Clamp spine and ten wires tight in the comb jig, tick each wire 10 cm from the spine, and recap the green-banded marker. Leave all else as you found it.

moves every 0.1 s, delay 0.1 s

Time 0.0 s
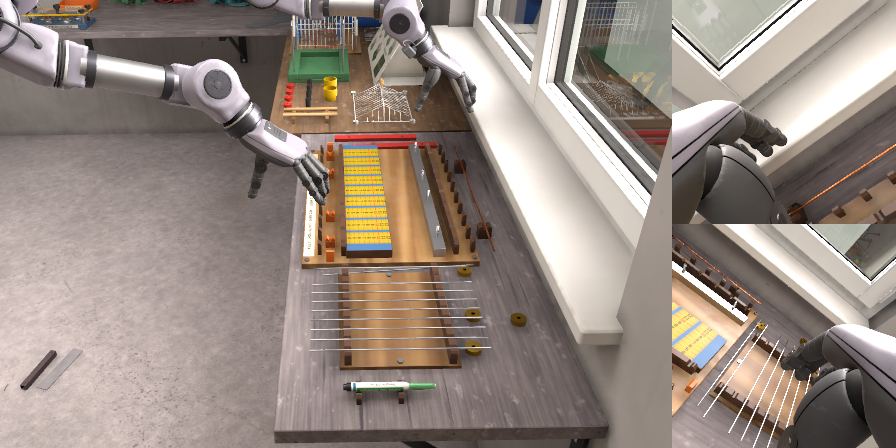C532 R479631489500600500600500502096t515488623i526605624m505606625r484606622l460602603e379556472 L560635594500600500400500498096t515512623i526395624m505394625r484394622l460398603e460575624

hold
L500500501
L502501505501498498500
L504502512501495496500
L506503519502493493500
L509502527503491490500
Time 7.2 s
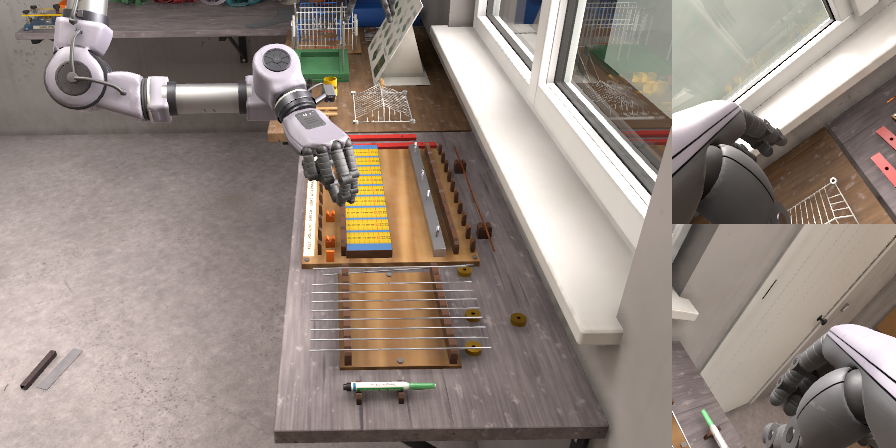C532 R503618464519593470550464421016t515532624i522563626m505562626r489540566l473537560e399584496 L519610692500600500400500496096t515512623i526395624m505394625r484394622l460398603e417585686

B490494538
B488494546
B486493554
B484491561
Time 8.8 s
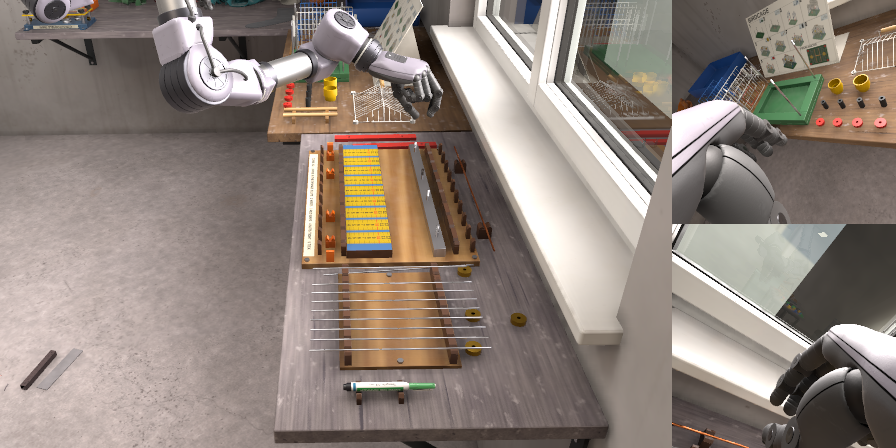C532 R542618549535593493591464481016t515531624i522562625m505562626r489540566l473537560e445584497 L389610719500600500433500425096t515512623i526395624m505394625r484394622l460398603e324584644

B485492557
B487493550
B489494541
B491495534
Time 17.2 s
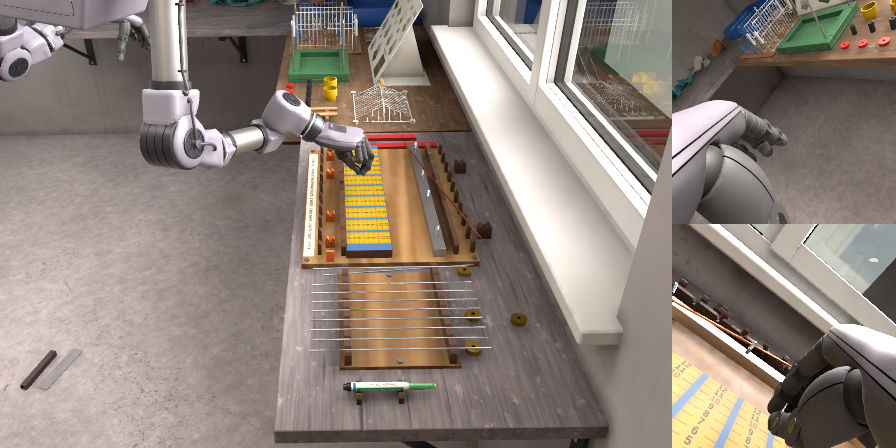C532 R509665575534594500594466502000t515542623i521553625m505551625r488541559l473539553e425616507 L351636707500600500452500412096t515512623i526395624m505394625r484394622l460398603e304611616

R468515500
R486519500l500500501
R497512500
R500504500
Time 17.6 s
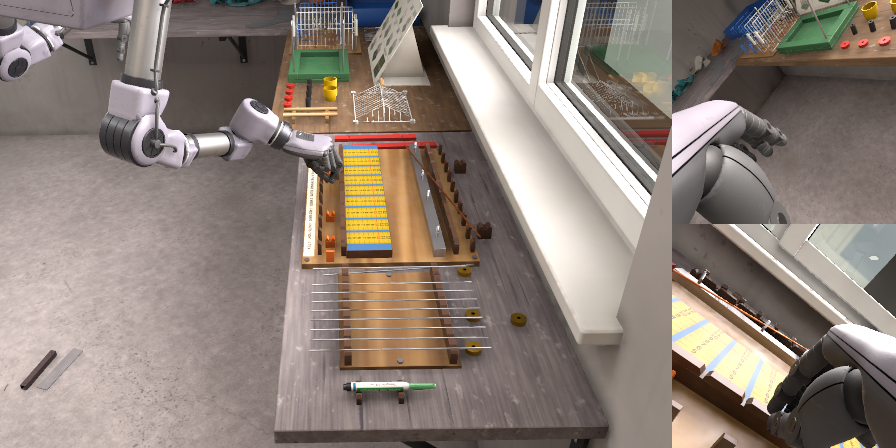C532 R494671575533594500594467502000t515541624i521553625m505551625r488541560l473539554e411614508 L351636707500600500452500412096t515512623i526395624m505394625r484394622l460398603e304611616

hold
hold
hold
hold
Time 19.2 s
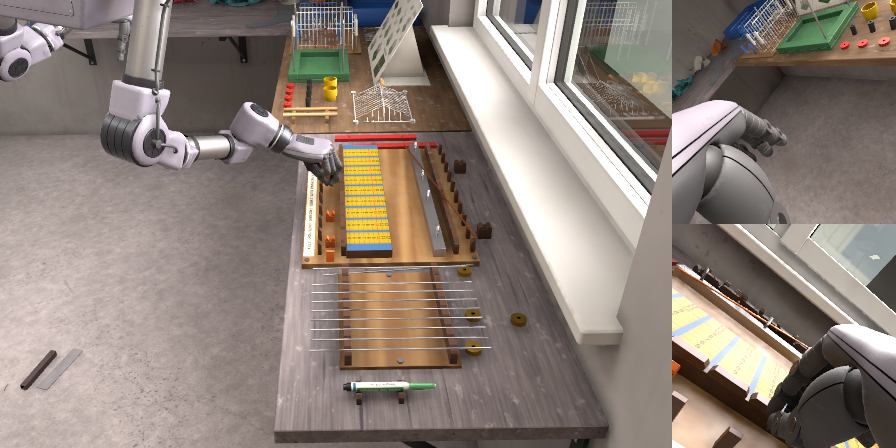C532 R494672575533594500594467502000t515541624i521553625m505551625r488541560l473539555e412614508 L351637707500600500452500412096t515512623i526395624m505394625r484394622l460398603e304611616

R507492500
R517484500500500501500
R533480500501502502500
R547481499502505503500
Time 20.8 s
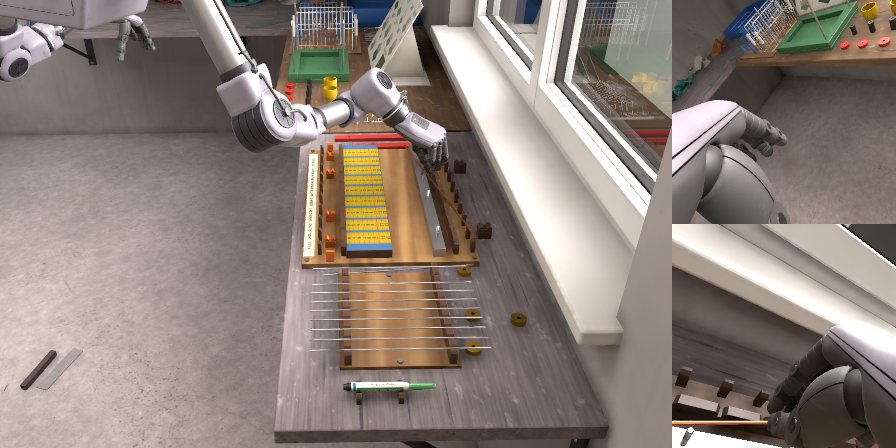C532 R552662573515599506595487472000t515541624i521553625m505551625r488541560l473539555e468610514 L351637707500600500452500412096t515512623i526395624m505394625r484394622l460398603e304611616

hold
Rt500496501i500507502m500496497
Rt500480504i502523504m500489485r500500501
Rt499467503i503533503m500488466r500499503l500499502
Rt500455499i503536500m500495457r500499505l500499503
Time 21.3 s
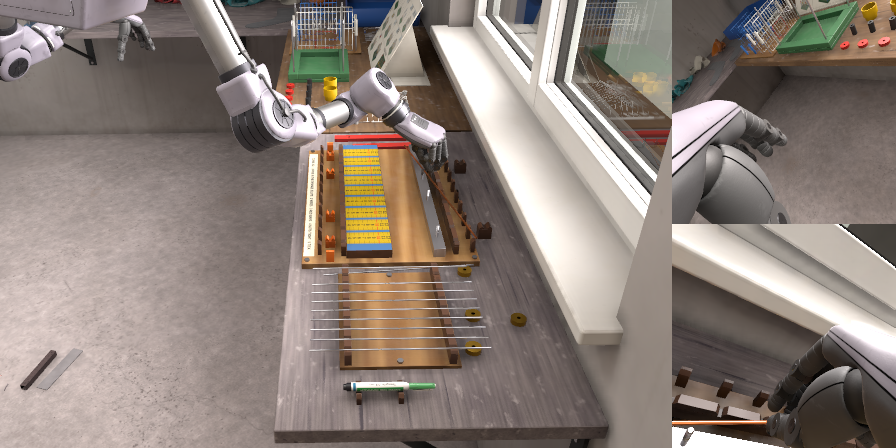C532 R552662573515599506595487471003t515536625i522561627m505546620r488541560l473539555e468610514 L351637707500600500452500412096t515512623i526395624m505394625r484394622l460398603e304611616

Rt501466497i503531496m500503467r500499505l500499504
Rt501477496m500505484
hold
Rm500501498l500500501
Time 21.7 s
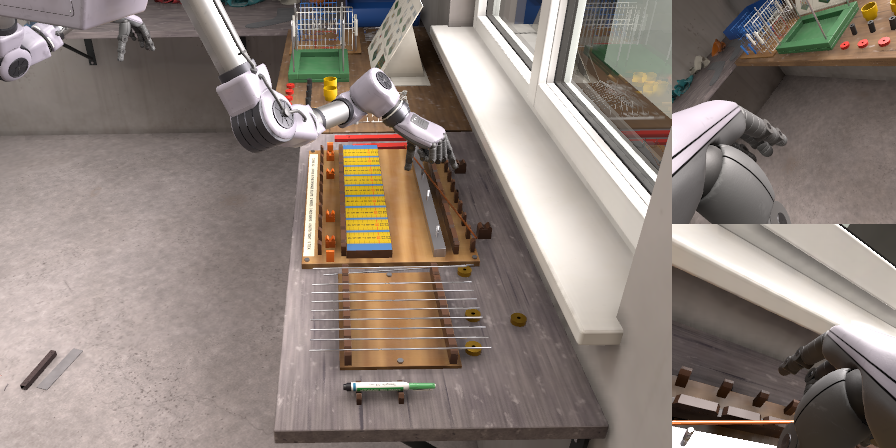C532 R552662573515599506595487471065t515492624i526602626m505542576r489540566l473538559e468610514 L351637707500600500452500412096t515512623i526395624m505394625r484394622l460398603e304611616

Rt500502501i500498501
Rt500507501i500494501
Rt500510501i499491501
Rt500512501i499490500
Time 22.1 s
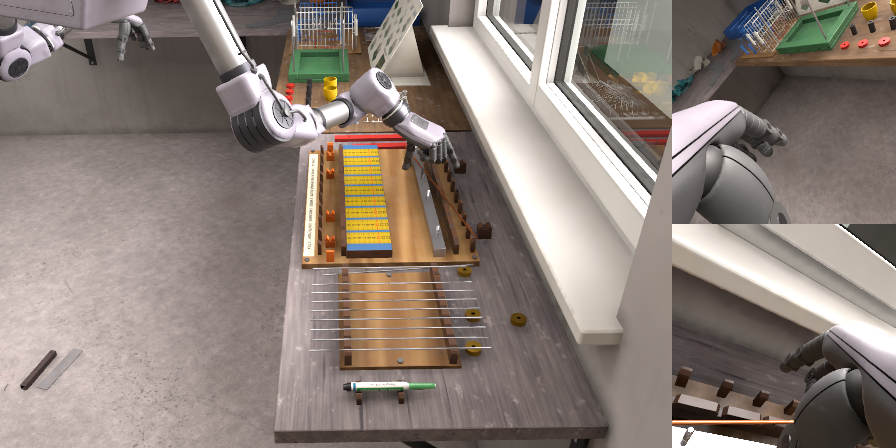C532 R552662573515599506595487471067t515491624i525601626m505543574r489540566l473538559e468610514 L351637707500600500452500412096t515512623i526395624m505394625r484394622l460398603e304611616

Rt500510500i499490497
Ri499490493
Ri500490489
Rt500500496i500491486
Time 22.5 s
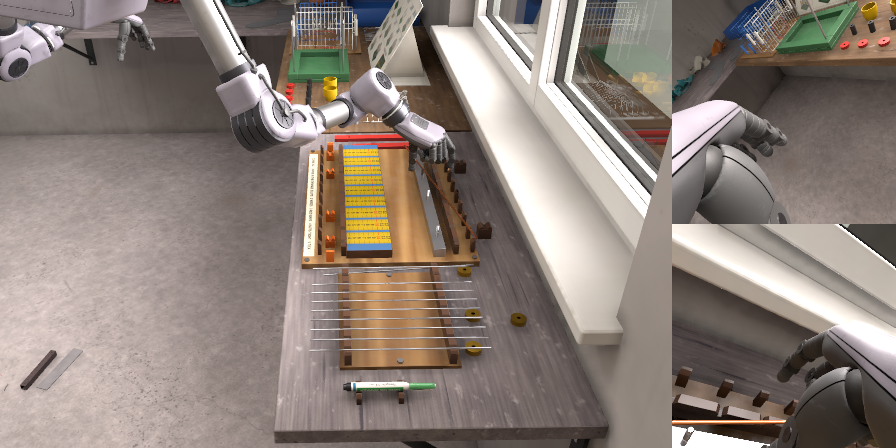C532 R552662573515599506595487471045t516505626i524587623m505543574r489540566l473538560e468610514 L351637707500600500452500412096t515512623i526395624m505394625r484394622l460398603e304611616

Rt500504492i500491490
Rt500508489i499491495
Rt500510486i499490499
Rt500510490i499489500
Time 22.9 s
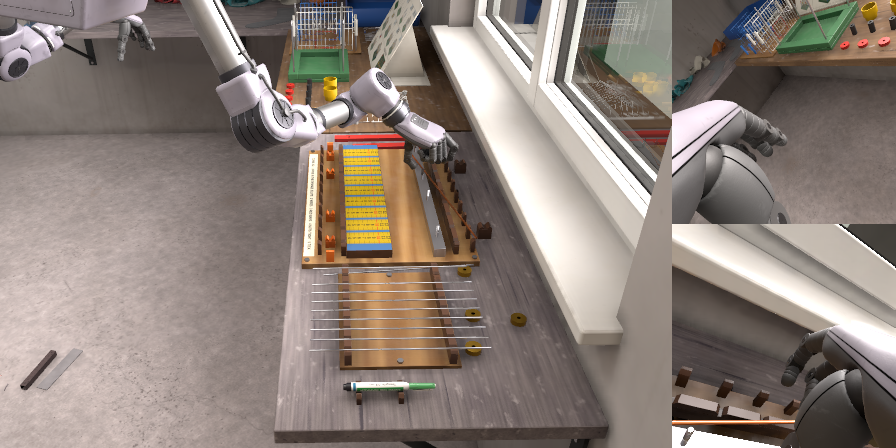C532 R552662573515599506595487471035t516509618i523575610m505543574r489540566l473538560e468610514 L351637707500600500452500412096t515512623i526395624m505394625r484394622l460398603e304611616

Rt500510495i499489500
Rt500510499i500495500
Rt500511500i500496500
Rt500510500i500498500
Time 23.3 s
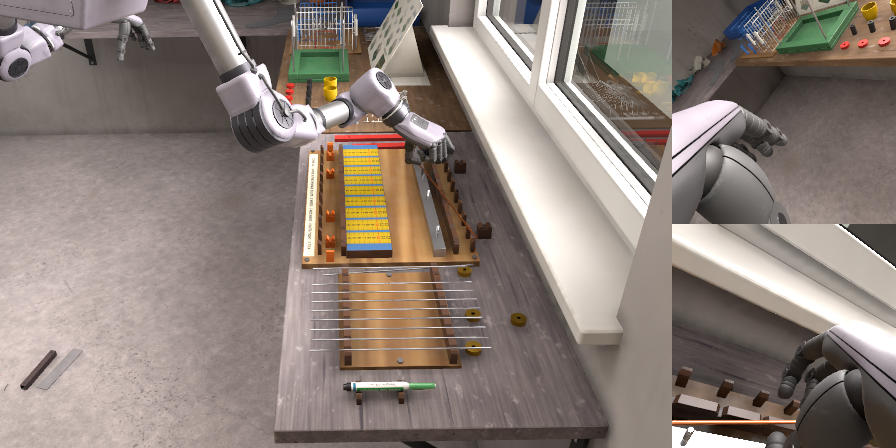C532 R552662573515599506595487471016t516521609i522562610m505543574r489540566l473538560e468610514 L351637707500600500452500412096t515512623i526395624m505394625r484394622l460398603e304611616

Rt500508500
Rt500496499i500497499r500500499
Rt500497498i500496498m500500497r500500497l500500498
Rt500499499i500500501m500501500r500499500l500499500
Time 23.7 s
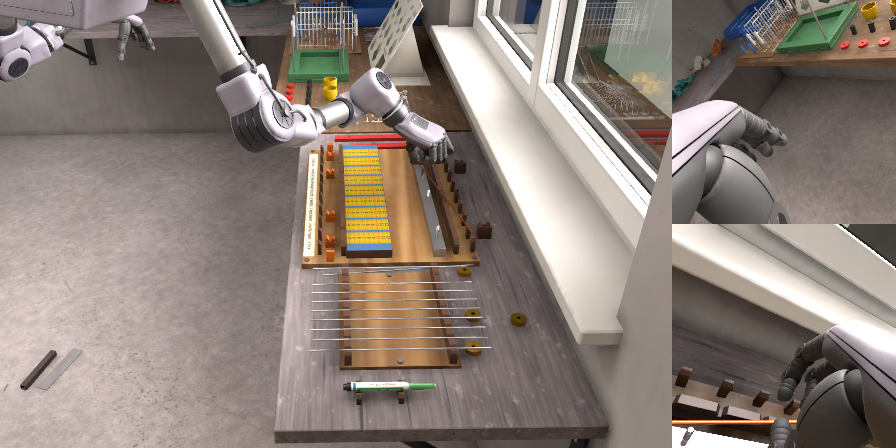C532 R552662573515599506595487471006t516531609i522560610m505543574r489540566l473538560e468610514 L351637707500600500452500412096t515512623i526395624m505394625r484394622l460398603e304611616

Rt500503500i500502501m500500501r500500501
Rt500504501i500502501l500500501
R500501500t500501500i500499499
R503504500t500502499i500497498m500500497r500501498l500501498
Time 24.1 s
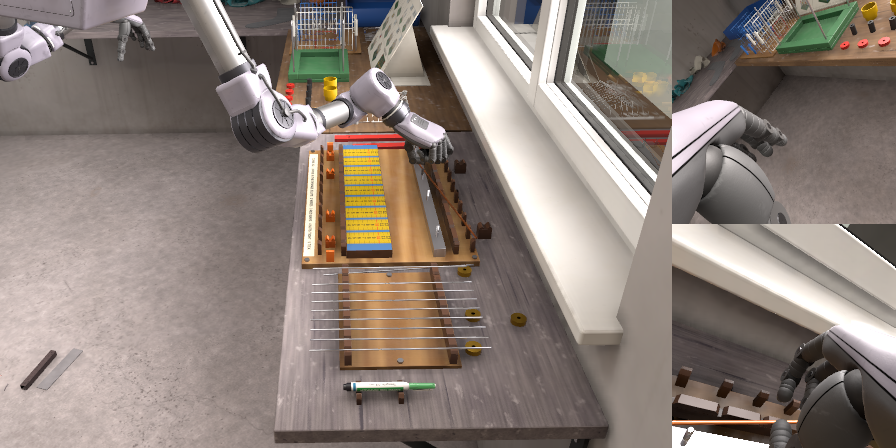C532 R552662573515599506595487471007t516530608i522560610m505543574r489540566l473537559e468610514 L351637707500600500452500412096t515512623i526395624m505394625r484394622l460398603e304611616

R506508500t500501500i500501500m500501500r500501500l500501500
R508511500t500502501m500500501r500500501l500500501
R508511500i500502501m500500502r500499501
R507510500t500501500
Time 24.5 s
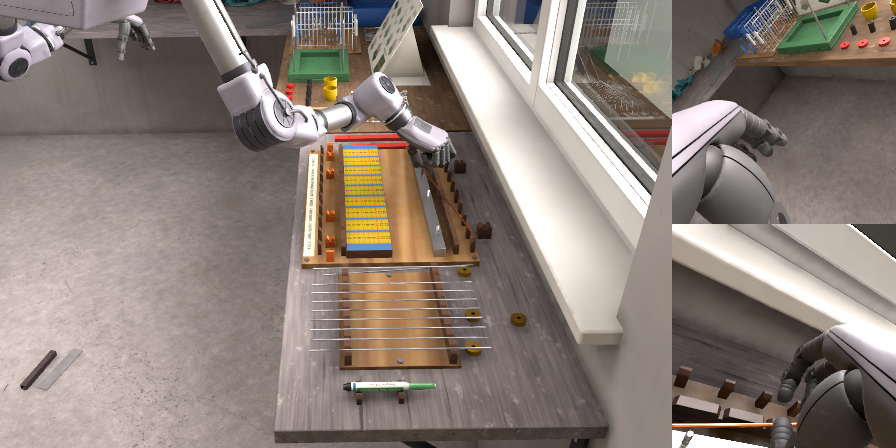C532 R554665573515599505595487472005t516532608i522560609m505544574r489541566l473538559e468610516 L351637707500600500452500412096t515512623i526395624m505394625r484394622l460398603e304611616

R507509500
R504506500
hold
hold
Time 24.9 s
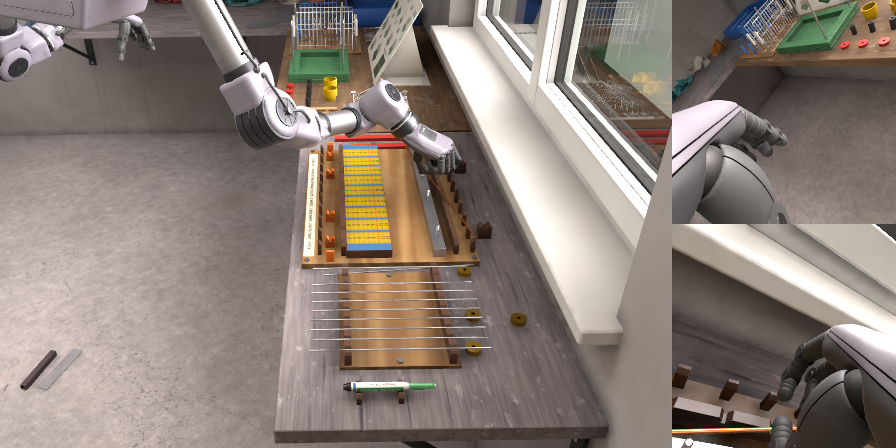C532 R557669573515599506595487472004t516533608i522560609m505544575r489540566l473538560e469611519 L351637707500600500452500412096t515512623i526395624m505394625r484394622l460398603e304611616

R500500500
hold
R500502500
R500505500
R500506500
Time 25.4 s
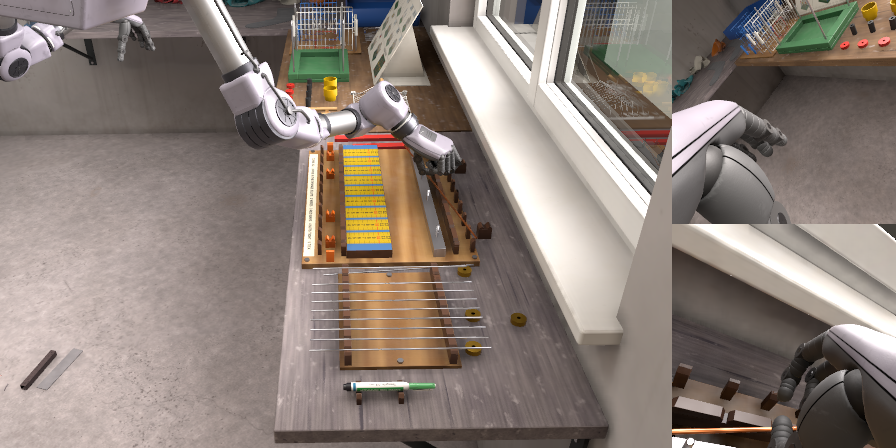C532 R557670573515599506595487471004t516533608i522560609m505544575r489540566l473538560e469611519 L351637707500600500452500412096t515512623i526395624m505394625r484394622l460398603e304611616

R500505501
R500506500
R500506500
R500506500
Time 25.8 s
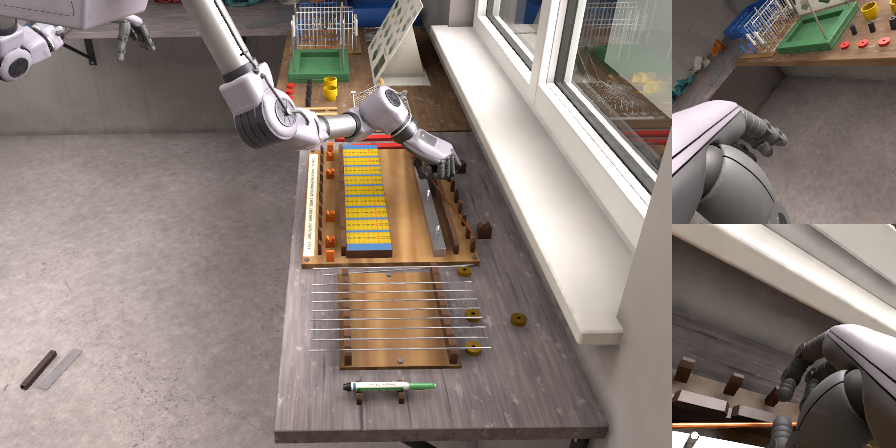C532 R557672573515599505595487471004t516533608i522560609m505544575r489540566l473538560e468611521 L351637707500600500452500412096t515512623i526395624m505394625r484394622l460398603e304611616

R500505500
R500505500
R500506500
R500506500
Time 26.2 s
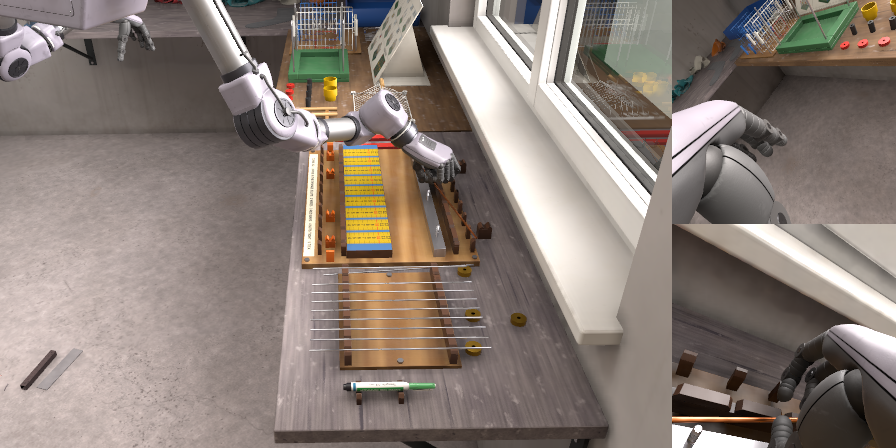C532 R557675573515599506595487471004t516533608i522560609m505544575r489540566l473538560e468612522 L351637707500600500452500412096t515512623i526395624m505394625r484394622l460398603e304611616

R500505500
R500505500
R500504500
hold
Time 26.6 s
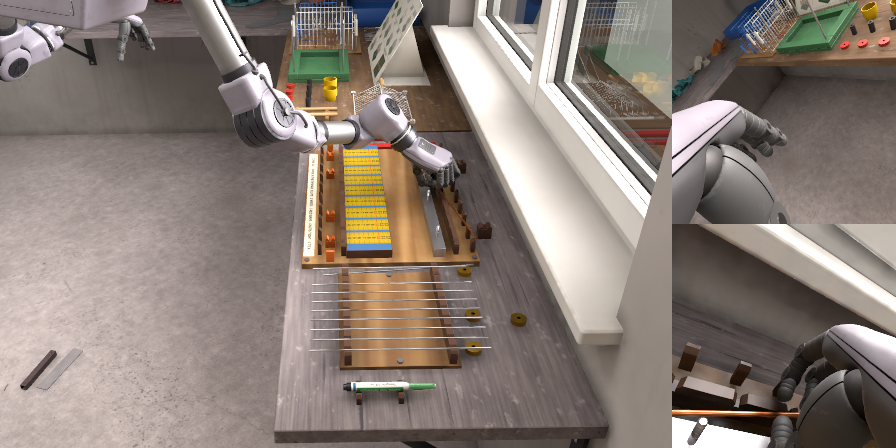C532 R557677573515599506595487472004t516533608i522560609m505544575r489540566l473538560e468612523 L351637707500600500452500412096t515512623i526395624m505394625r484394622l460398603e304611616

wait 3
R500501500
R500502500
hold
hold
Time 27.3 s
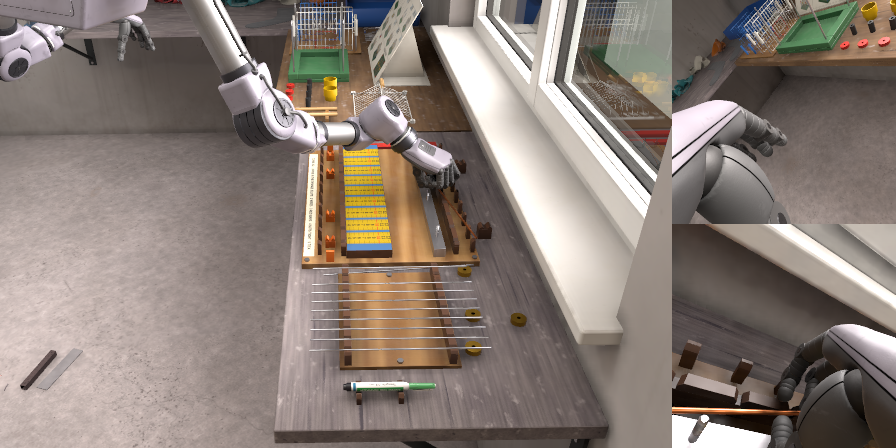C532 R557678573515599506595487472004t516533608i522560609m505544575r489540566l473538560e467612523 L351637707500600500452500412096t515512623i526395624m505394625r484394622l460398603e304611616

hold
Rt500504500i500496500
Ri500495500
Rt500504500
Rt500503500i500495500
Rt500503500i500495500
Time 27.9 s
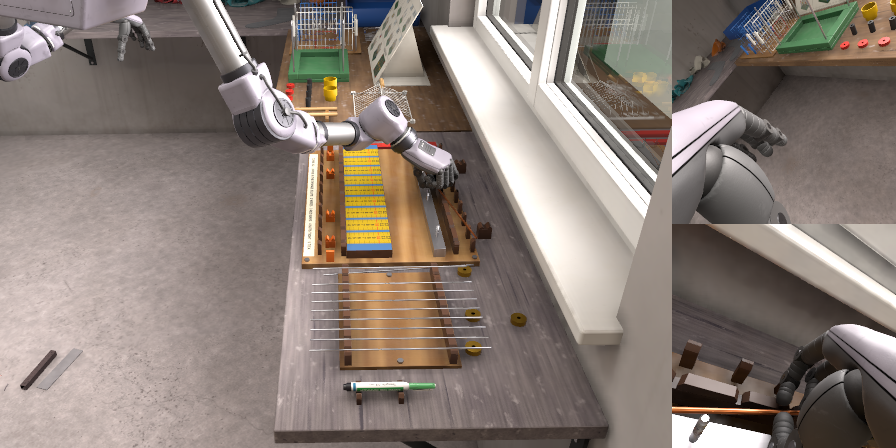C532 R557678573515599506595487472000t516536608i522556609m505544575r489540566l473538560e467612523 L351637707500600500452500412096t515512623i526395624m505394625r484394622l460398603e304611616

Ri500495500
R500501500t500501500i500499500
Rt500501498i500498498m500500499l500500499
R500502500t501503497i500497497m500500497r500500497l500500497
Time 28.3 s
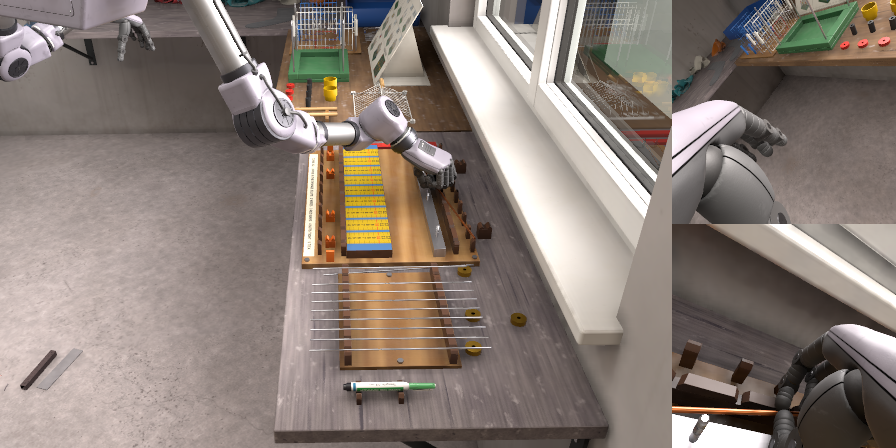C532 R557678573515599506595487472000t516538609i521552610m505544575r489540566l473538560e467612524 L351637707500600500452500412096t515512623i526395624m505394625r484394622l460398603e304611616

hold
Rt501504499m500500497r500500497
Ri500497499m500500497r500500497l500500498
Rm500500497r500500497l500500498
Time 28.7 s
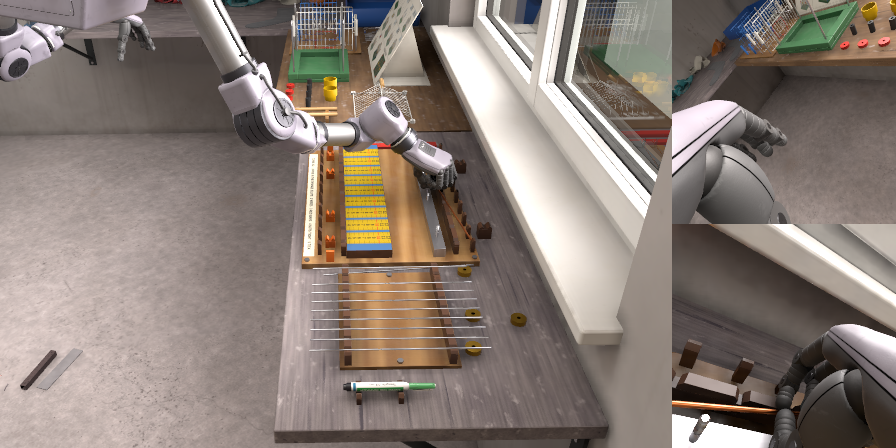C532 R557678573515599506595487472000t516538607i521552609m505544572r489540563l473538557e467612524 L351637707500600500452500412096t515512623i526395624m505394625r484394622l460398603e304611616

Rt500503499m500500497r500500497l500500498
Rm500500497r500501497l500500498
hold
Rm500500497l500501498
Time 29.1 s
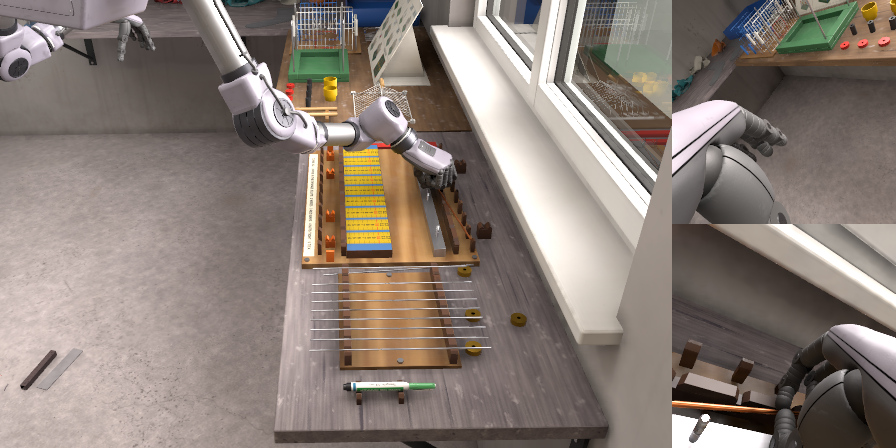C532 R557678573515599506595487472000t516539608i521552609m505544568r489540559l473538555e467612524 L351637707500600500452500412096t515512623i526395624m505394625r484394622l460398603e304611616

Rm500501498r500501499
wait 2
Rm500500499r500501499l500501499
hold
R500498500
R500494500
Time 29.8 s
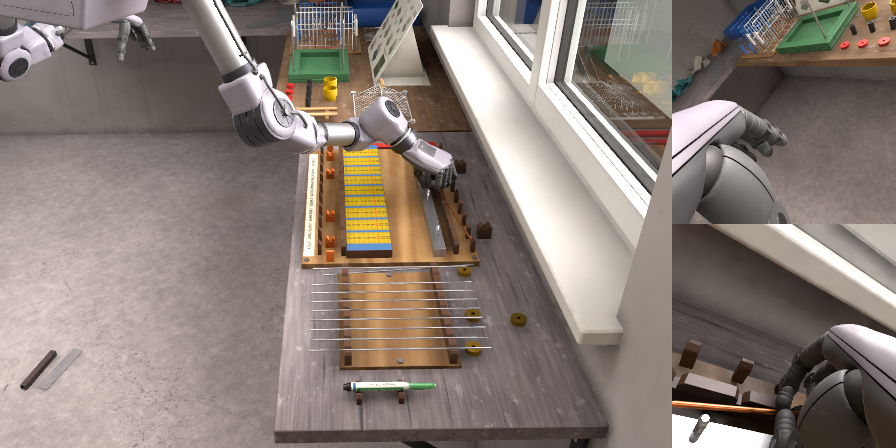C532 R557678573515599506595487472000t515539608i521552609m505545564r488542557l472539552e467612524 L351637707500600500452500412096t515512623i526395624m505394625r484394622l460398603e304611616

R500491500
R501490500
R501491500
R500491501
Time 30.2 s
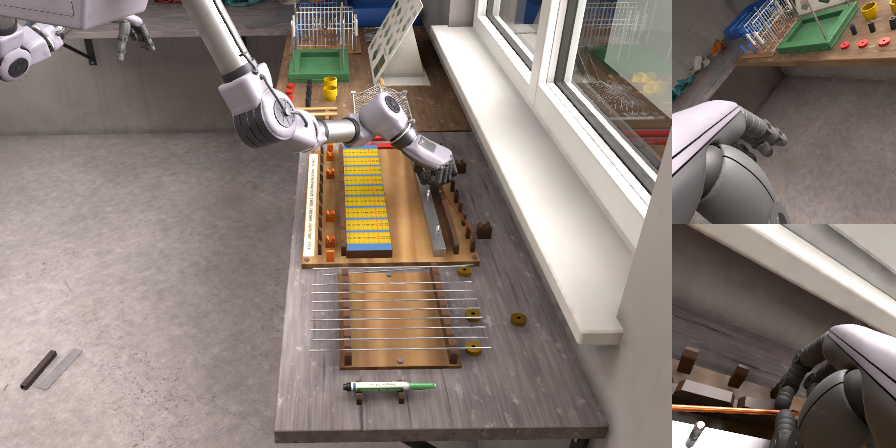C532 R557675573515599506595487471000t515539608i521551609m505544564r488542557l472540552e468612522 L351637707500600500452500412096t515512623i526395624m505394625r484394622l460398603e304611616

R500491500
R500492500
R500495500
hold
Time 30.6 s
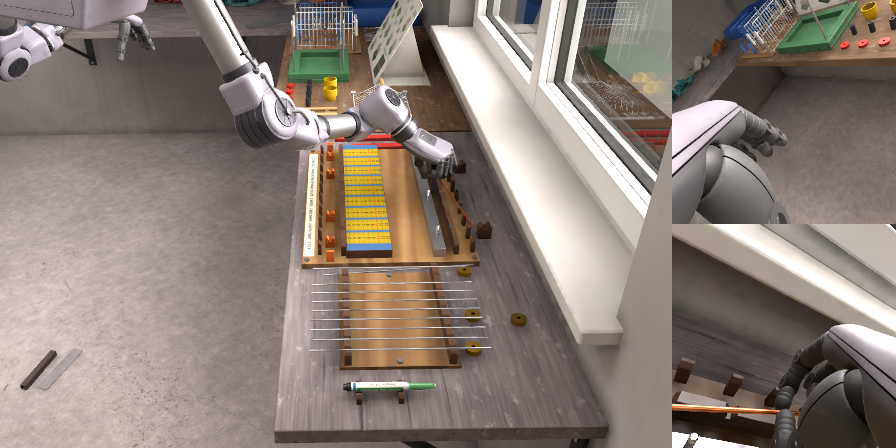C532 R557671573515599506595487472000t515539608i521551609m505544564r488542557l472540552e469611520 L351637707500600500452500412096t515512623i526395624m505394625r484394622l460398603e304611616

hold
R499491499502500501500
R496484499504500501500
R483486499504501499500
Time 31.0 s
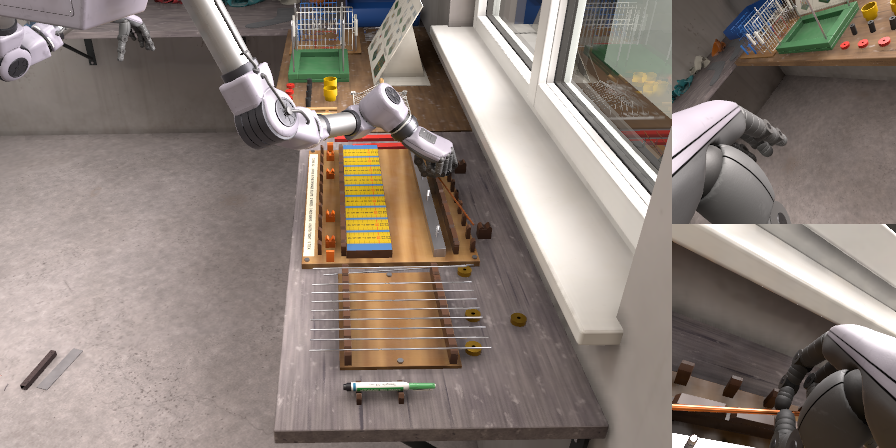C532 R556669573515599507595488471000t515539608i521551609m505544564r488542557l472540552e469611519 L351636707500600500452500412096t515512623i526395624m505394625r484394622l460398603e304611616

R468493500502503497500
R459498500501503496500
R458500500501503496500t501504499i499496498
R459501499501503496500
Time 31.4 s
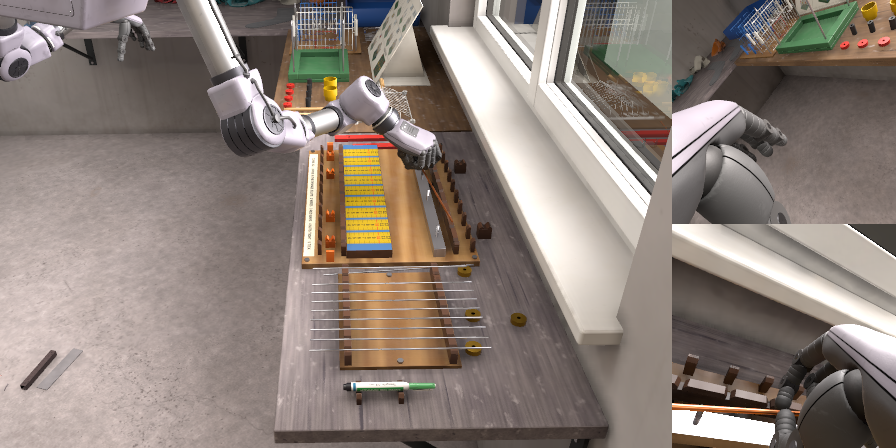C532 R545665573519598510594486468000t515539608i521551609m505544564r488542557l472540552e462612512 L351636707500600500452500412096t515512623i526395624m505394625r484394622l460398603e304611616

R458501499500503496500
R457501500500503496500
R459502500501503496500
R459502500501503496500
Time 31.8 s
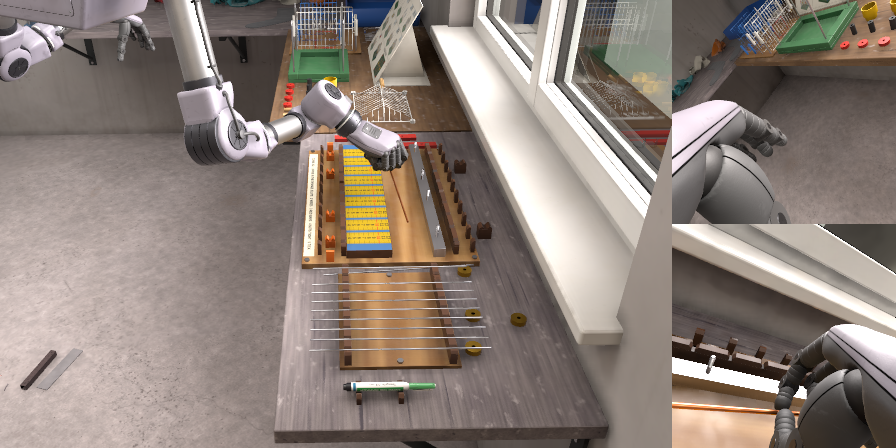C532 R527665573525596509591480463000t515539608i521551610m505544564r488542557l472540552e445616510 L351637707500600500452500412096t515512623i526395624m505394625r484394622l460398603e304611616

R459501499500503496500
R459501500500503496500
R459503500501503497500
R461508499501503497500
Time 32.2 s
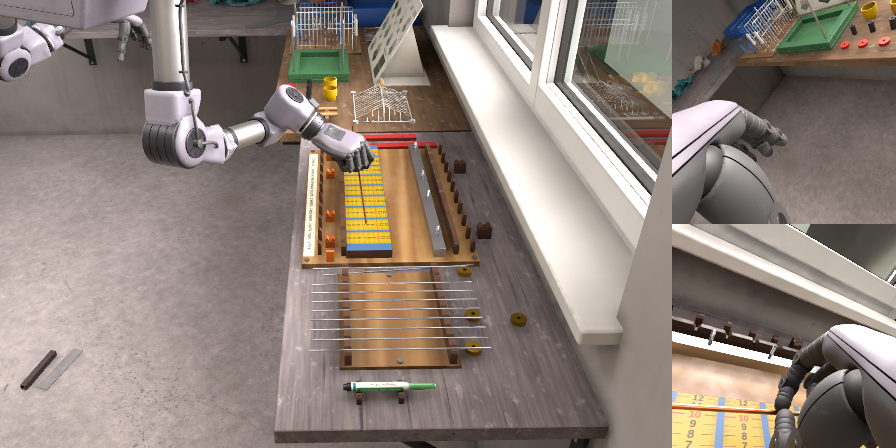C532 R509666572532594509588474459000t515539608i521551610m505544564r488542557l472540552e426617512 L351636707500600500452500412096t515512623i526395624m505394625r484394622l460398603e304611616

R466513499501502497500
R480517500500501498500
R493517500
R500511500
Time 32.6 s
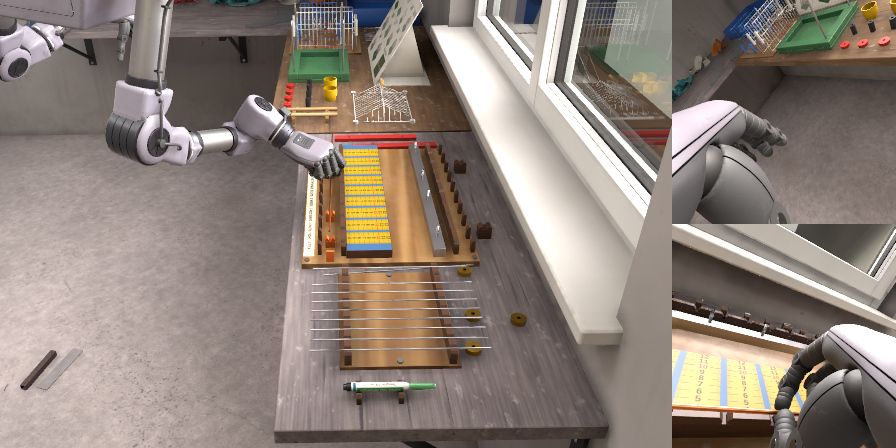C532 R495671572536593508585471456000t515539608i521551610m505544564r488542557l472540552e412615514 L351636707500600500452500412096t515512623i526395624m505394625r484394622l460398603e304611616

hold
hold
R500500500
hold
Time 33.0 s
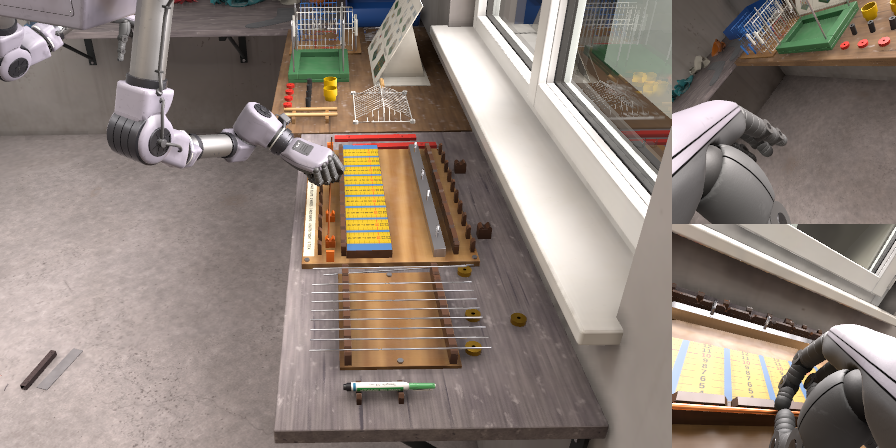C532 R495673572536593508585471456000t515539608i521551610m505544564r488542557l472540552e412616514 L351637707500600500452500412096t515512623i526395624m505394625r484394622l460398603e304611616

R500503500
R500505500501499500500
R500505500
R500505499501499500500
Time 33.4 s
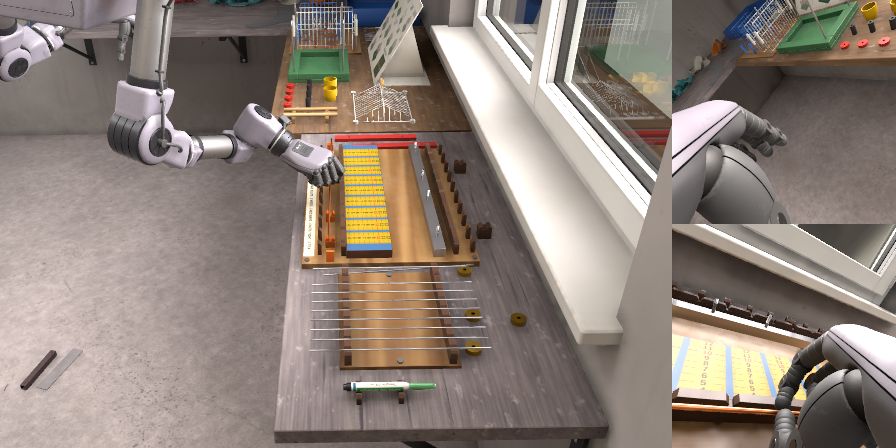C532 R495675572536593509585471456000t515539608i521551610m505544564r488542557l472540552e412616514 L351636707500600500452500412096t515512623i526395624m505394625r484394622l460398603e304611616

R500505499
R500506499500499500500
R500506500
R500505501
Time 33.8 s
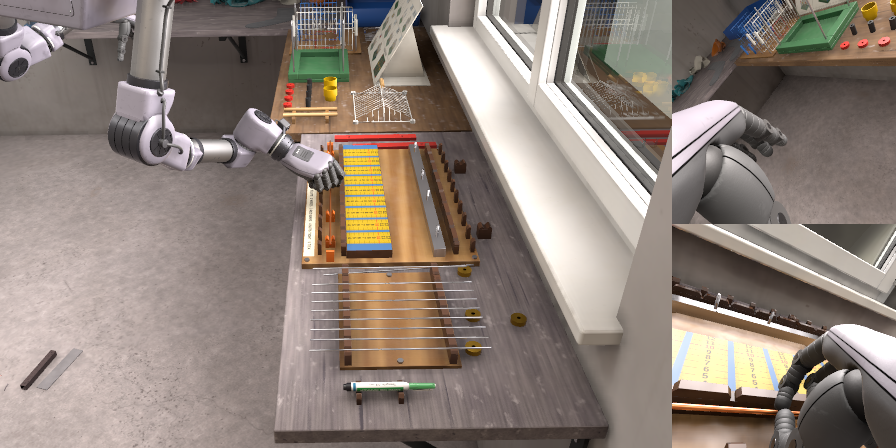C532 R495677572536593510586472457000t515539608i521551610m505544564r488542557l472540552e413616513 L351637707500600500452500412096t515512623i526395624m505394625r484394622l460398603e304611616

R500505500
R500506500
R500505500
hold
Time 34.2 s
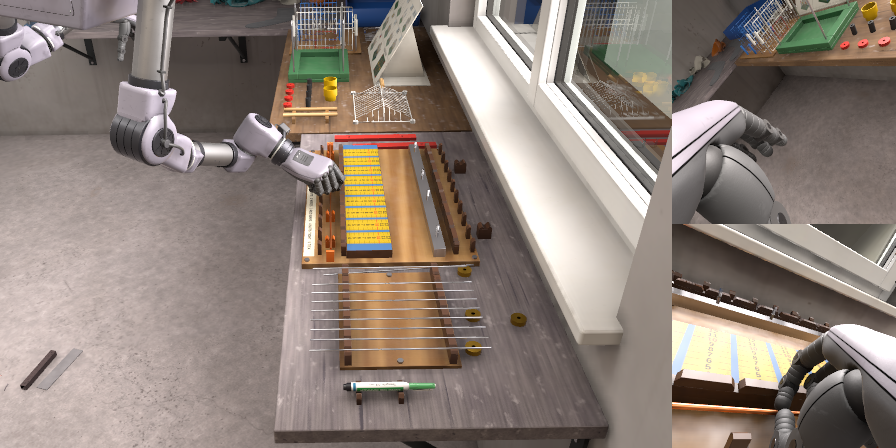C532 R495680572536593510586471458000t515539608i521551610m505544564r488542557l472540552e414616514 L351637707500600500452500412096t515512623i526395624m505394625r484394622l460398603e304611616

R500501500
hold
hold
R500500500
hold
Rt502504498i500495497
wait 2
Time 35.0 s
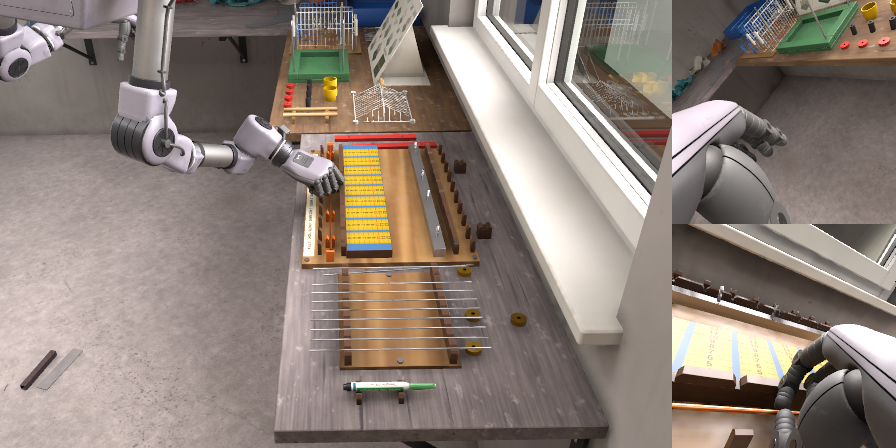C532 R495680572536593510586471458000t515539608i521551610m505544564r488542557l472540552e414616514 L351637707500600500452500412096t515512623i526395624m505394625r484394622l460398603e304611616

hold
Rt501502499i500498498
Rt499500500i500499500
Rt500499500i500501500
Rt500499500
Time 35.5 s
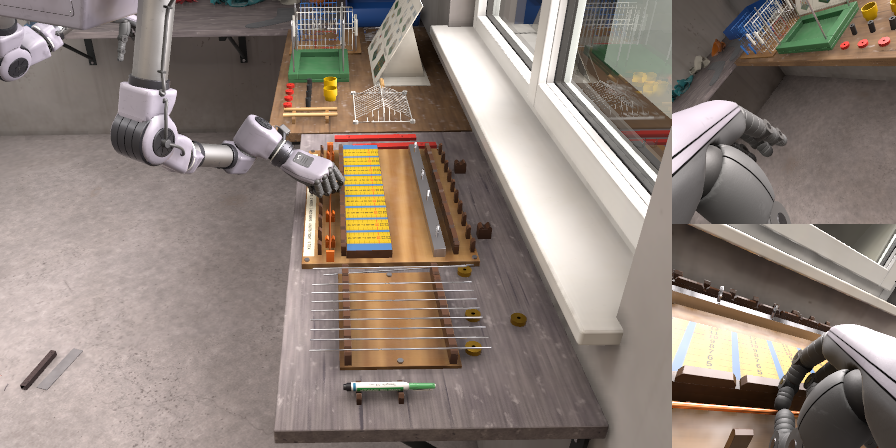C532 R495680572536593510586471458000t515539608i521551610m505544564r488542557l472540552e414616514 L351637707500600500452500412096t515512623i526395624m505394625r484394622l460398603e304611616

Rt500499500i500502500
Rt500498500i500502500
Rt501494500i501507500m500500501
Ri501509500m500499505r500499504l500499503
